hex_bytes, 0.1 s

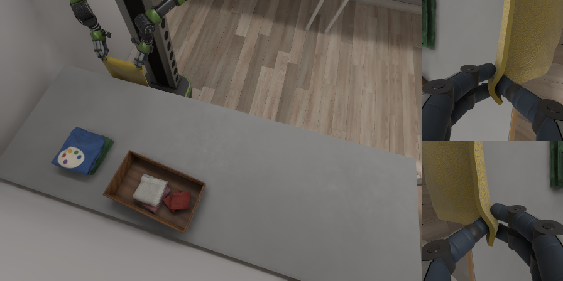R -630 933 861, 6 69 -72, -20 -70 -68, 0, tips 0 -7 147, 12 6 148, -12 5 148. L -408 932 796, -44 69 -58, 20 70 69, 0, tips 0 9 146, 12 -5 148, -12 -7 146. Base. Camera 1835, 1 94 34, 100 -1 0

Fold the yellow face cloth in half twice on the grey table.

7E67F18608327FD807FFF8008008008008008008008008007EB8098627DB8007F8FFF800800800800800800800800800800800800
